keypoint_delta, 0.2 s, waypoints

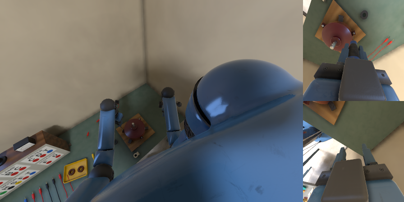R 96 751 416, 0 100 0, 4 0 100, 52. L -230 735 320, 0 100 0, -96 0 29, 30. Base. Camera 951, 0 83 56, 100 0 0

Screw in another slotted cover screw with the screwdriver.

R501500501497500499498500499 L500506500509499498490499503 B500500500
